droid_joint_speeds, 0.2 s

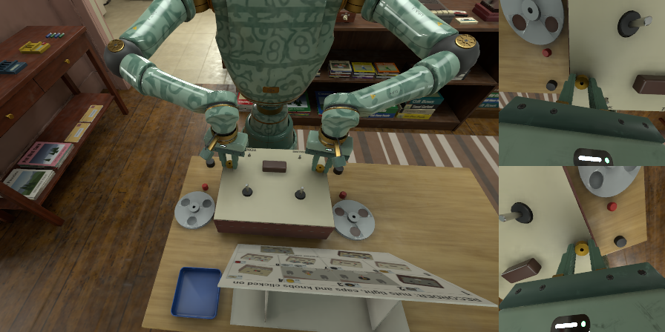R joints 83 30 -94 100 105 -98 112, 458 -115 115, 1 0 -100, -18 -98 0, 24. L joints 84 38 -96 104 104 -94 87, 457 157 117, 1 0 -100, -17 -98 0, 25. Torso joints 329. Base. Camera 876 -4 671, -59 -7 -80, -8 100 -3

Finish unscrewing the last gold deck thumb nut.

[-0.16, 0.01, 0.19, 0.01, -0.04, -0.18, -2.04, 0.85, 0.13, -0.02, -0.18, -0.02, 0.03, 0.14, 2.05, 0.85, 0.002, 0.000, 0.000, 0.00]
